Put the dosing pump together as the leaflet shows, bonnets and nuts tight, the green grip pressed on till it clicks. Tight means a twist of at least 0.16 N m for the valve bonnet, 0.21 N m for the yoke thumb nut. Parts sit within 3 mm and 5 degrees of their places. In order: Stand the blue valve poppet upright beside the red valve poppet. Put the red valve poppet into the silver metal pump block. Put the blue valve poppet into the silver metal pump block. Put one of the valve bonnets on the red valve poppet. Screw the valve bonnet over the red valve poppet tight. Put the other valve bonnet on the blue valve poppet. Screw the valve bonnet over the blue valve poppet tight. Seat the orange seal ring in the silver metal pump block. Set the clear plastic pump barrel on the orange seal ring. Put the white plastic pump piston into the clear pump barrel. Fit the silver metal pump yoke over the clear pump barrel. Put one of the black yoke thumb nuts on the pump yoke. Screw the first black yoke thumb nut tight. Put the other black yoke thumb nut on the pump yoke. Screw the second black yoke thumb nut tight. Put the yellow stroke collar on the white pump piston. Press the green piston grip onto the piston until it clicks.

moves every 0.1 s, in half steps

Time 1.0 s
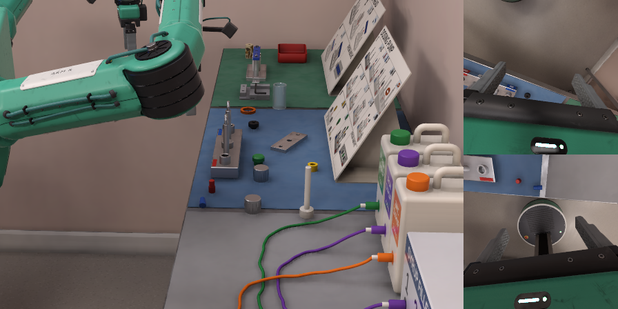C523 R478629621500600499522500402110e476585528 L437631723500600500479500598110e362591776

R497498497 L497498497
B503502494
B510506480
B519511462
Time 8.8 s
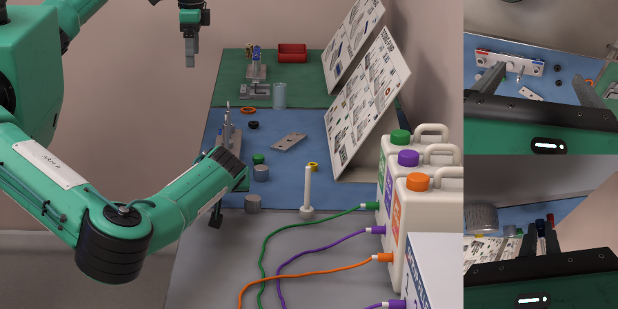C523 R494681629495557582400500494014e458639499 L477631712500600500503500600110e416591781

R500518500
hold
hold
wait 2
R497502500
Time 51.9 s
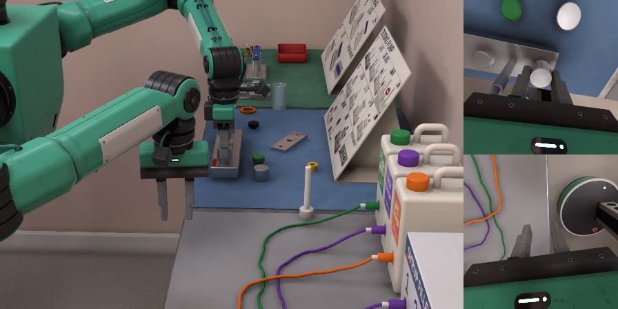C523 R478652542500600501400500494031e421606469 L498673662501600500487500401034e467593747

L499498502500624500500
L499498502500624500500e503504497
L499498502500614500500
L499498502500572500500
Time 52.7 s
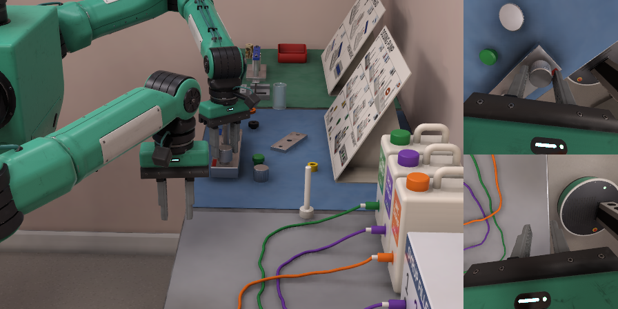C523 R478652543500600501400500494031e421606469 L498673662501600500419500442041e467594747

L499498502500414500500e502492494
L499500502500392500500
L497498500500388500500
L497500500500386500500e502492494
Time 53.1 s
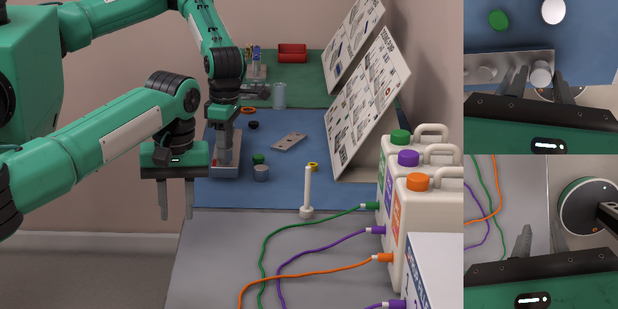C523 R478652542500600501400500494031e421606469 L498673662500600500472500404041e467594747

L499498502500388500500
L499498502500388500500
L497498503500388500500e502496494
L496500502500388500500
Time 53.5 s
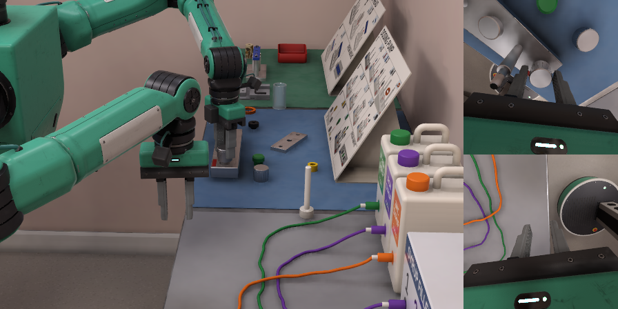C523 R478651543500600501400500494031e421606469 L498673662501600500559499419041e467592747

L497498500500388500500e502492494
L497498500500388500500
L499498502500388500500e502492494
L499500502500386500500
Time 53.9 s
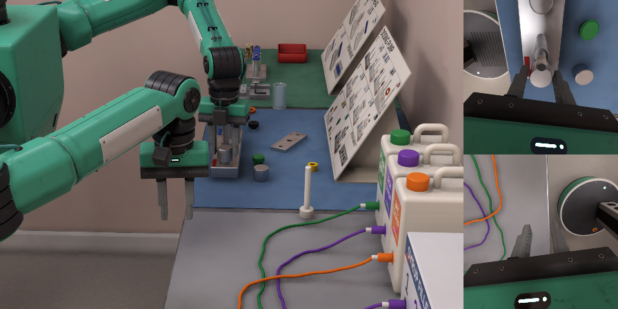C523 R478652543500600501400500494031e421606469 L498673662501600500599499488041e467590746

L499498502500396500481e502492494
L499498502500432500500
hold
hold
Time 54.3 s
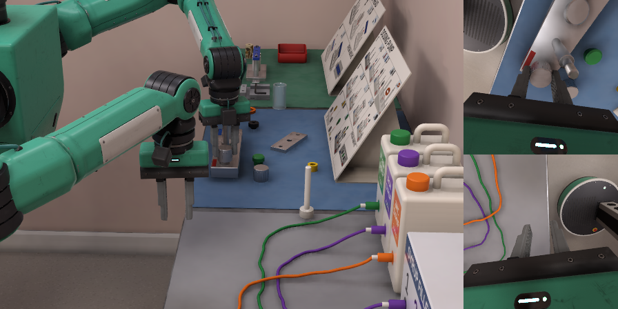C523 R478652543500600501400500494031e421606469 L498673662501600500596499528034e467589746

hold
L499498502500500500500
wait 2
L497498500500542500500
L497498500500584500500e502506501
L497498500500604500500
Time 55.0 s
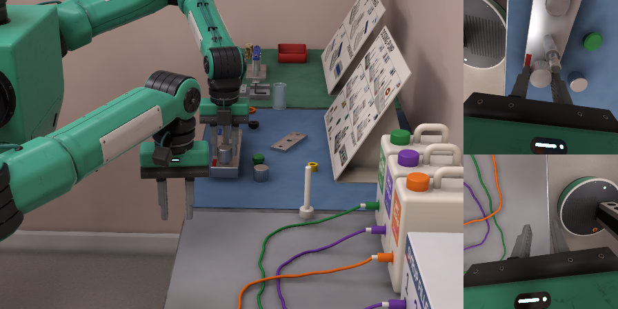C523 R478652543500600501400500494031e421606469 L498673662501600500599499490034e467590746

L497498500500602500500e503506497
L497498500500590500500
L497498500500578500500
L497498500500572500500
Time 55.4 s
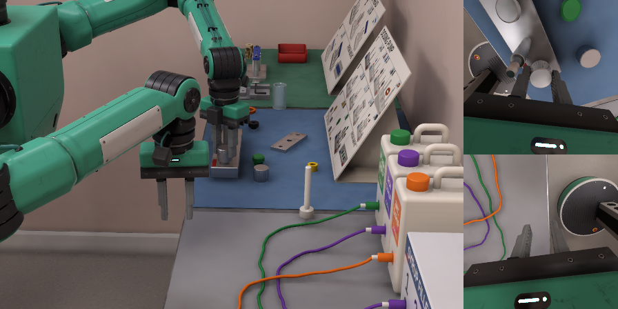C523 R478652543500600501400500494031e421606469 L498673662501600500574499433034e467591746

L497498500500568500500e503502497
L497498500500568500500
L497498500500570500500
L497498500500568500500
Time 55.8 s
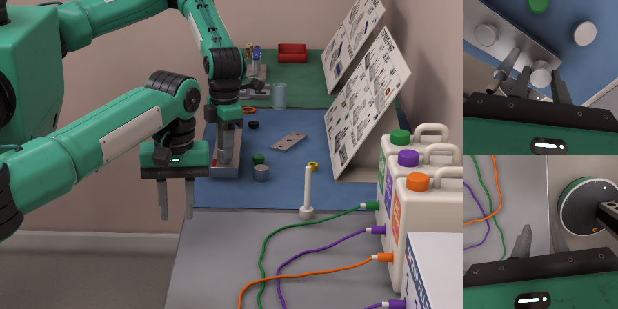C523 R478652543500600501400500494031e421606469 L498673662501600500533500406034e467592747

L497498500500568500500e503502497
L497498500500570500500
L497498500500486500500
hold
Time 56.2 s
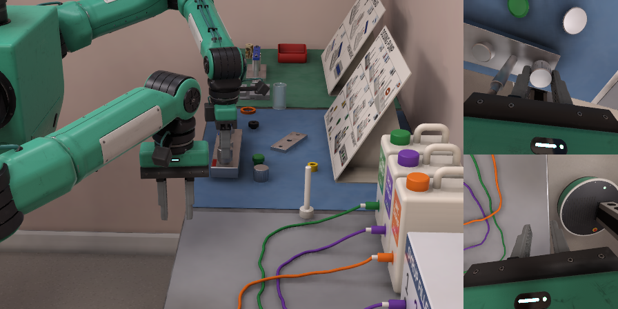C523 R478652543500600501400500494031e421606469 L498673662501600500519500402034e467593747

hold
hold
hold
L497498500500514500500
L497498500500528500500
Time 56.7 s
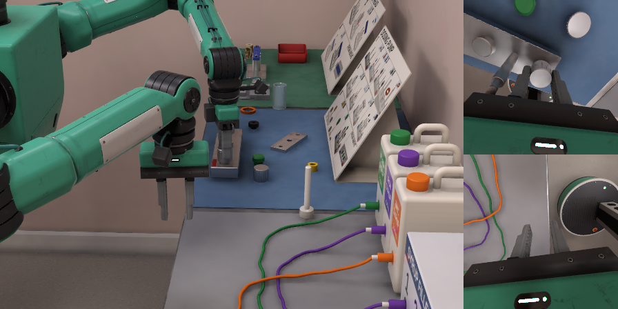C523 R478652543500600501400500494031e421606469 L498673662501600500518500402034e467593747

L497498500500536500500
L497498500500536500500
L497498500500524500500
hold
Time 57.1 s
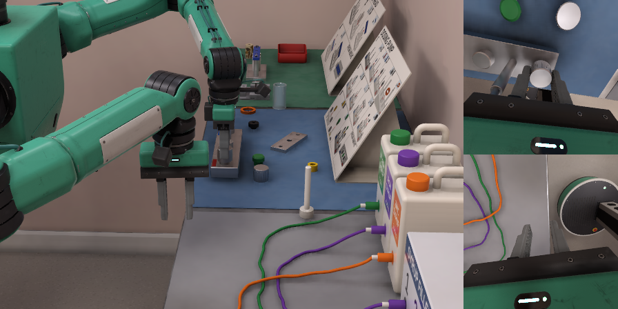C523 R478652543500600501400500494031e421606469 L498673662501600500497500400034e467594747

L497498500500504500500
hold
hold
L497498500500502500511
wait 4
